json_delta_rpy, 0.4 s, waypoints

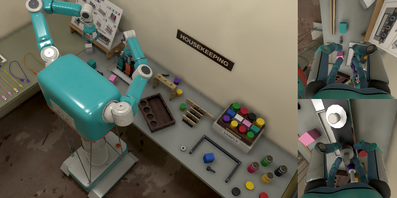R 486 88 150, 0 0 -100, 53 -85 0, 42, tips 0 -28 123, 28 0 123, 0 28 123, -28 0 123. L 370 320 270, -1 -1 -100, 60 80 -1, 35, tips 0 24 123, 24 0 123, 0 -24 123, -24 0 123. Base. Camera -421 -791 1545, 44 34 -83, 65 -76 4

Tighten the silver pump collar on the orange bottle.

{"right": {"position": {"x": -0.7, "y": 0.5, "z": 0.2}, "rotation": {"roll": 0.0, "pitch": 0.1, "yaw": 50.3}, "grip": 0.35, "thumb": {"thumb_x": 0.0, "thumb_y": -0.8, "thumb_z": 0.4}, "index": {"index_x": 0.3, "index_y": 0.0, "index_z": -0.2}, "middle": {"middle_x": 0.0, "middle_y": 1.3, "middle_z": 0.4}, "ring": {"ring_x": -1.7, "ring_y": 0.0, "ring_z": 0.0}}, "left": {"position": {"x": -0.6, "y": -0.1, "z": 1.0}, "thumb": {"thumb_x": 0.0, "thumb_y": 0.1, "thumb_z": 0.0}, "index": {"index_x": 0.1, "index_y": 0.0, "index_z": 0.0}, "middle": {"middle_x": 0.0, "middle_y": -0.1, "middle_z": 0.0}, "ring": {"ring_x": -0.1, "ring_y": 0.0, "ring_z": 0.0}}, "base": {"forward": 0.1, "left": 0.0, "turn_left": 0.0}}
